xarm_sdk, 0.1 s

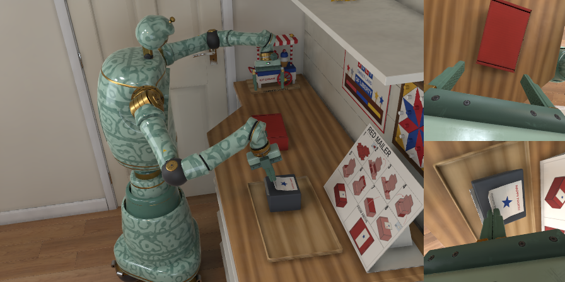R 507 -451 119, 29 0 -96, 96 -3 29, 0. L 594 110 202, -1 -38 -93, -100 3 0, 110. Base. Camera 287 -1696 1072, 1 85 -53, 99 -6 -8
right.set_servo_cartesian([507.3, -450.8, 119.1, 163.0, -0.7, 88.4])
right.set_gripper_position(0)
left.set_servo_cartesian([593.9, 109.9, 201.7, -180.0, -22.1, -91.4])
left.set_gripper_position(850)
base.move(0.0, 0.0, 0.0)

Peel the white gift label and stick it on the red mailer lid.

right.set_servo_cartesian([493.9, -450.5, 115.6, 163.3, -0.8, 88.5])
left.set_servo_cartesian([593.7, 109.9, 201.7, -180.0, -22.1, -91.4])
